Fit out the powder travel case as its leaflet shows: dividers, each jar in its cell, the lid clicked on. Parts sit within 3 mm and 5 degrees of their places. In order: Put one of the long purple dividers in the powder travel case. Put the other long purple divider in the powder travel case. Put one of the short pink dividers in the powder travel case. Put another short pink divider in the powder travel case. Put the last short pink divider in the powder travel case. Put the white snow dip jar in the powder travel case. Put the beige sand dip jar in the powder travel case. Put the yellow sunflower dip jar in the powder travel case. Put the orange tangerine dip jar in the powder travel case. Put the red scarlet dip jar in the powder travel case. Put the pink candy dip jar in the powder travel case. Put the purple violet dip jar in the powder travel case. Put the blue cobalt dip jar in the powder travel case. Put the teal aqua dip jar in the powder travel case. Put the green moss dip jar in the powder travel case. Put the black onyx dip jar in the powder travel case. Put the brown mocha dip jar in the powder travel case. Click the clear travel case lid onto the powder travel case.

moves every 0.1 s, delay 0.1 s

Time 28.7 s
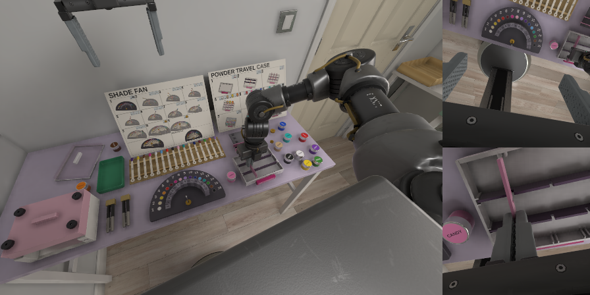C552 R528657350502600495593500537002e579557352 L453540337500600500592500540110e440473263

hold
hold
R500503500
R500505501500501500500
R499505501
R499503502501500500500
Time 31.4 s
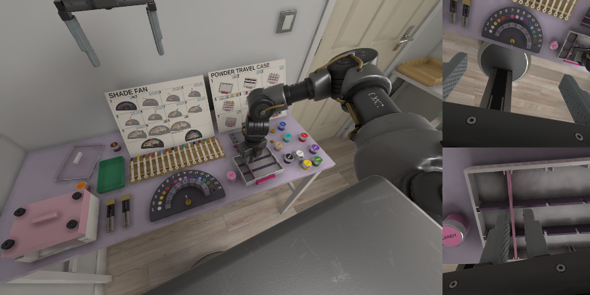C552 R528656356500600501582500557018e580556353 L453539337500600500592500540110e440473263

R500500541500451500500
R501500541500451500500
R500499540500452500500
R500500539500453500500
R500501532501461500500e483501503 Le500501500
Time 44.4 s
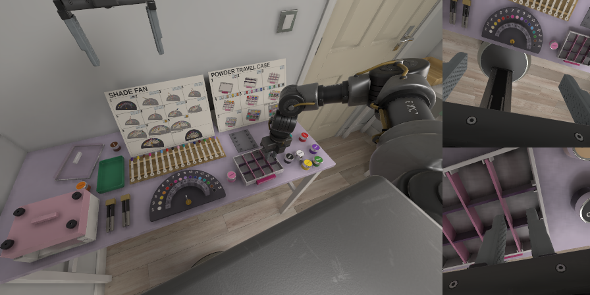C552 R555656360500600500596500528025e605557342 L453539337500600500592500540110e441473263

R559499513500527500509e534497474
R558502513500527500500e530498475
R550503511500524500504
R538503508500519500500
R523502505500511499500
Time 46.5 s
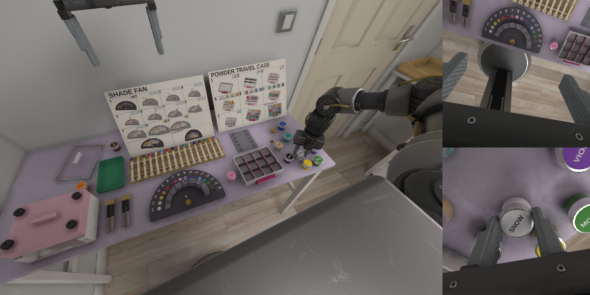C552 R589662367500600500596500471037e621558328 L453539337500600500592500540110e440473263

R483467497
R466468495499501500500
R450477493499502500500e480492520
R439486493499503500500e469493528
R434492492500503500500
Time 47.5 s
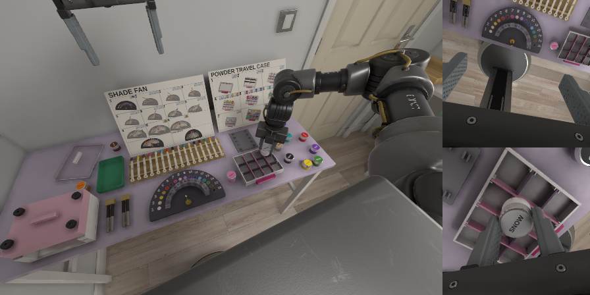C552 R542646362500600501593500464037e596554347 L453539337500600500592500540110e440473263

R448507493500503501500e454506514
R462506494500502501500e465504509
R481503497e482504504
Re495503501
R500499500
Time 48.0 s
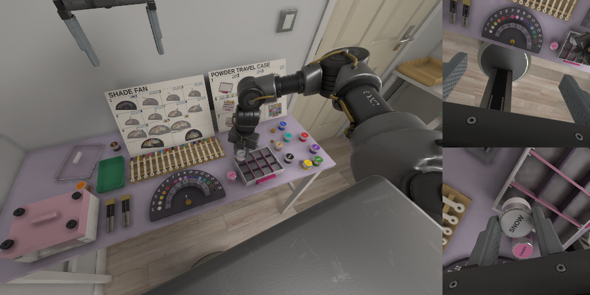C552 R519650358500600500592500461037e574557354 L453539337500600500592500540110e441473263

hold
hold
hold
R500509501
R500518501
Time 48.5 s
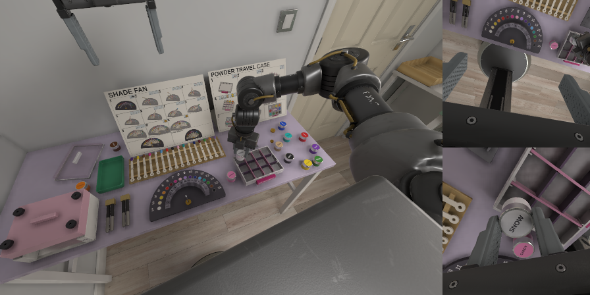C552 R519649358500600500592500461037e574557354 L453539337500600500592500540110e441473263

R500521500
R500517500
R500513500
R500510500
hold
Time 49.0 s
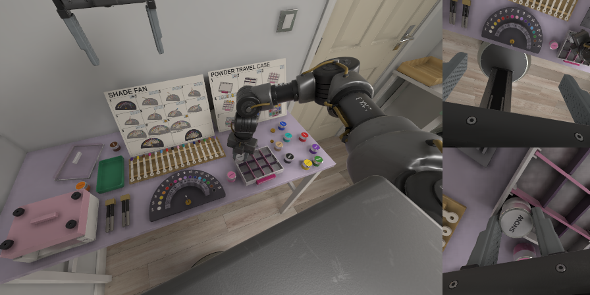C552 R519658358500600500592500461037e573562353 L453539337500600500592500540110e440473263

hold
hold
R500501500500501500510
R500501500500501500509
hold
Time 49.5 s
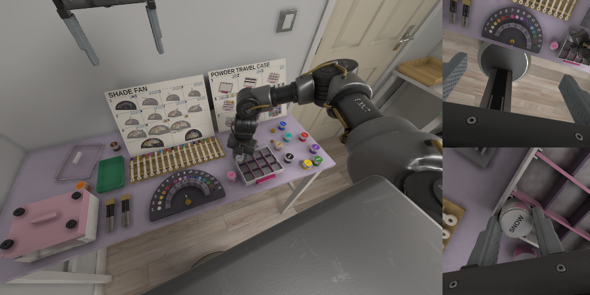C552 R519659359500600500592500460044e573563353 L453539337500600500592500540110e440473263

hold
R500498500
R500487499
R503477501500499500500
R519478508500496499500e517483498
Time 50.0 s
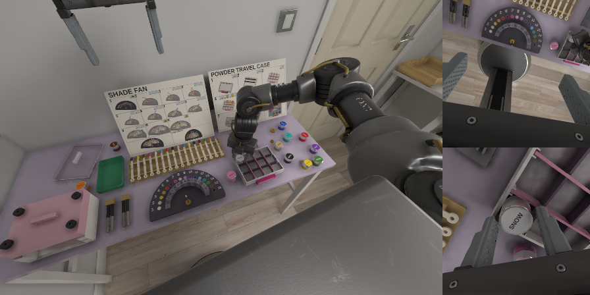C552 R519656358500600500592500460046e573562353 L453539337500600500592500540110e440473263

R536487516500494500500e530485494
R549495522500492500500
R555499524500491500500
R556501525500491500500
R555503525500491500500
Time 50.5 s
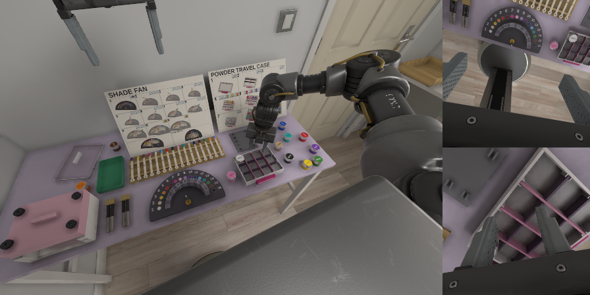C552 R540652368500600500596500472046e589556349 L453539337500600500592500540110e440473263

R554504525500491500500
R551505522500491500500e524497487
R541508518501493499500e514499493
R527510512501496499500
R513507506500498500500
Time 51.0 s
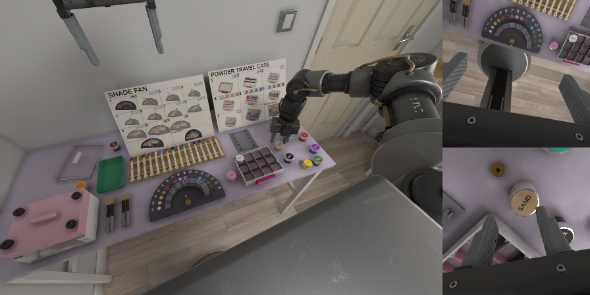C552 R566655380500600500599500487046e603555343 L453539337500600500592500540110e440473263

R504502502
R500500500
hold
R500502499
R500509500
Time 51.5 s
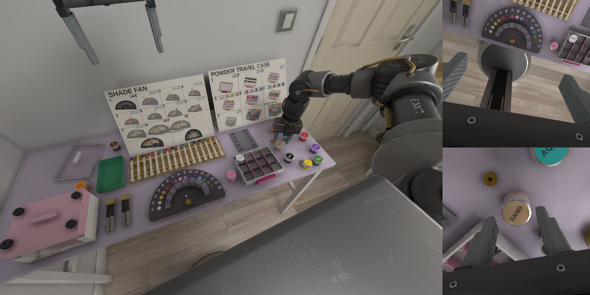C552 R568656381500600500599500488046e604555342 L453538337500600500592500540110e441473263

R499516500
R499515500
R500509500501500500482
R500504500
R500501499500500500500
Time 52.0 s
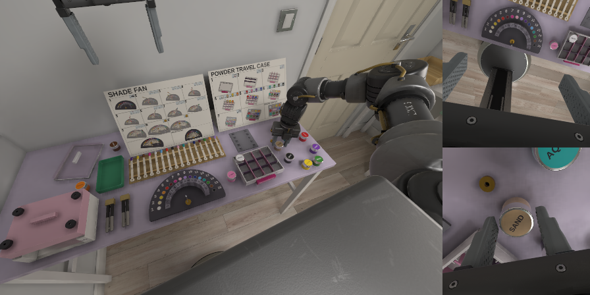C552 R568662381500600501599500488046e603559342 L453538337500600500592500540110e441473263

hold
hold
hold
R500498500
R500486500
R497473498
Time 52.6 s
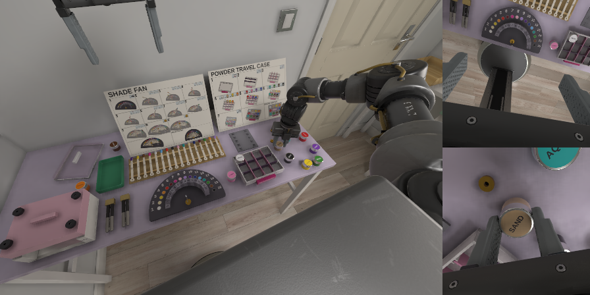C552 R568661380500600500599500488037e603559343 L453538337500600500592500540110e441473263

R485466493500503500500
R471466486500506500500
R455477480500509499500e482489511
R445491475499512499500e470496517
R440500472499513500500
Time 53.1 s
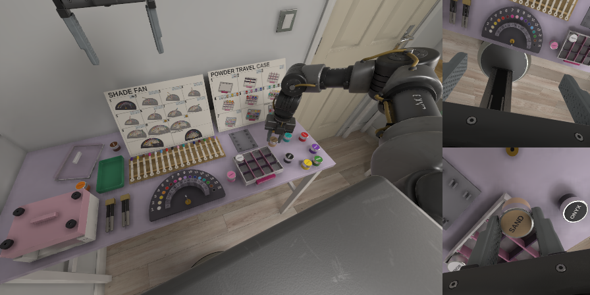C552 R553647374500600501597500477037e601553344 L453539337500600500592500540110e440474263

R442503473500512500500
R453504478500510501500
R468506484499507501500
R482505491
R494502497500501500500
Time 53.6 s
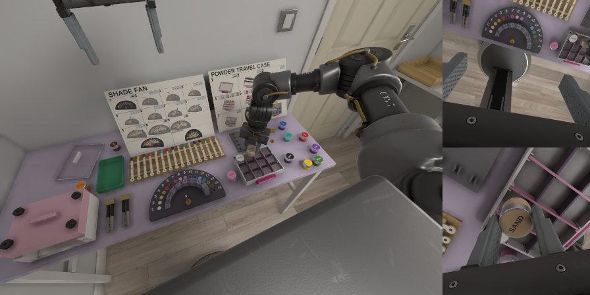C552 R530649363500600500592500461037e585555351 L453539337500600500592500540110e441473263

hold
hold
hold
hold
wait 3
R501508500
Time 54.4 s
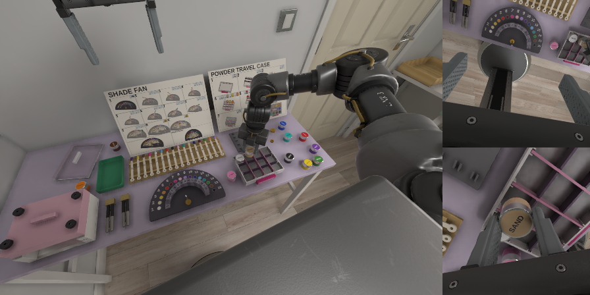C552 R529649363500600500592500460037e583556351 L453539337500600500592500540110e441473263

R501517501
R500520500
R500517500
R500513500
R500510500
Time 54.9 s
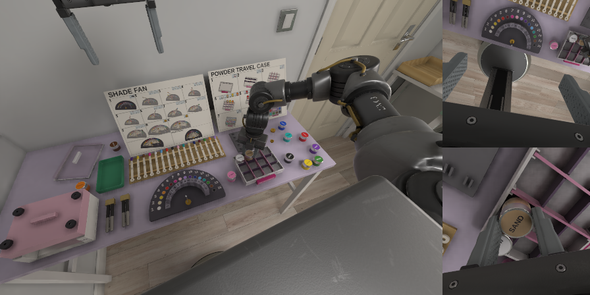C552 R529657363500600500592500460037e582560351 L453539337500600500592500540110e441473263

R500505500
hold
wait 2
R500501499500500500510
R500501499500500500509
hold
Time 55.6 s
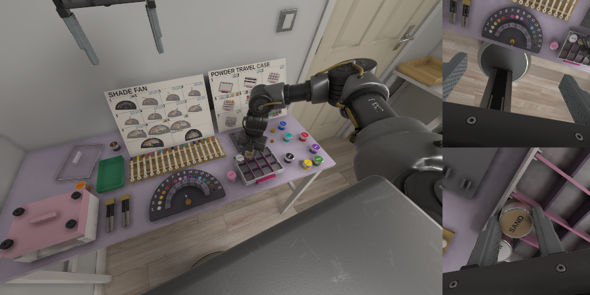C552 R529659363500600501592500460037e582562351 L453539337500600500592500540110e441473263

R500500500
R500493500
R500481500e501486501
R511476498500499500500
R530481496500497500500
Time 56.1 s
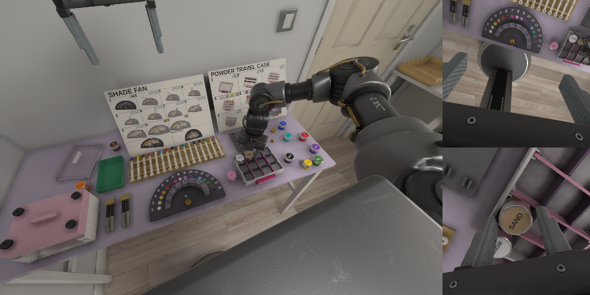C552 R529656363500600500592500460046e582560351 L453539337500600500592500540110e441473263

R547489494500495500500
R557494493499493500500
R560497492499493500500
R559499492500493500500
R559500492500493500500
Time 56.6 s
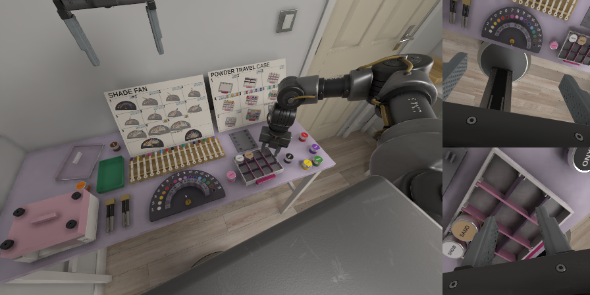C552 R552651360500600500595500469046e604555342 L453539337500600500592500540110e440473263

R558502492500493500500
R560505491500493499500
R559508492500493499500
R549511494500494500500
R535512495500496500500
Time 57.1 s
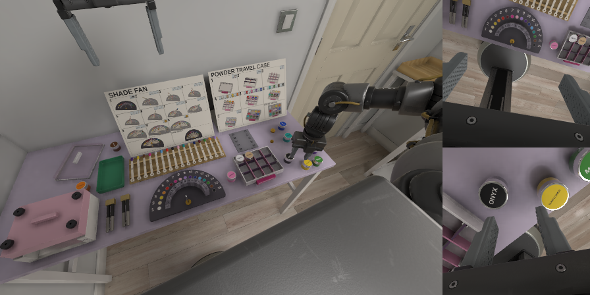C552 R584652356500600500598500482046e627555323 L453539337500600500592500540110e440473263

R520509497
R508505499
R501501500
hold
hold
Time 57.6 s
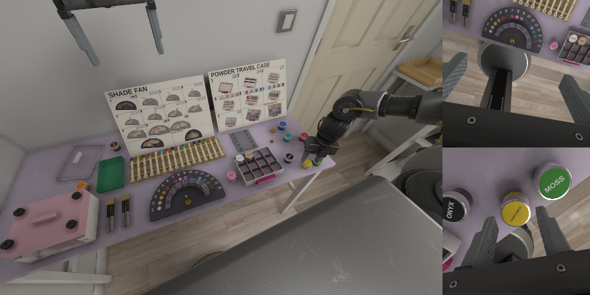C552 R595656354500600500599500485046e631556317 L453539337500600500592500540110e440473263

R499509500500499500500
R499517500
R499516500e495501507
R500509500500500500482
R500503500
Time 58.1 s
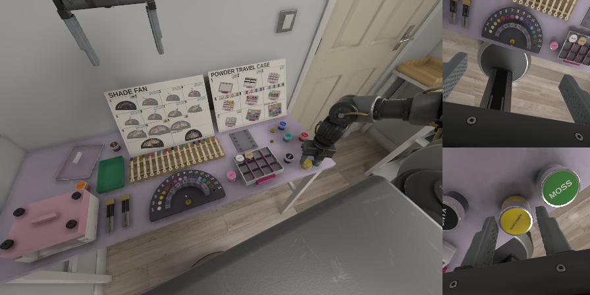C552 R594662354500600500599500486046e630557319 L453539337500600500592500540110e440473263

hold
hold
hold
hold
R500498500
R500486500
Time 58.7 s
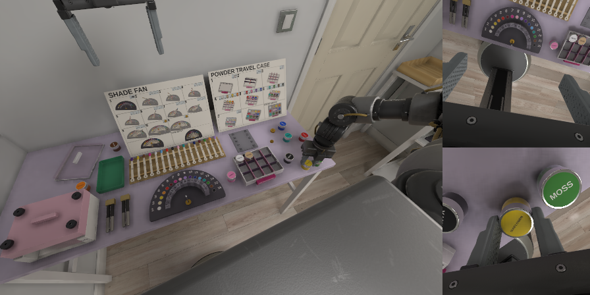C552 R594662354500600500599500486037e629557319 L453539337500600500592500540110e440473263

R497473500
R485465503500502500500
R470465506500504500500
R453476511500507500500
R440488514500508500500
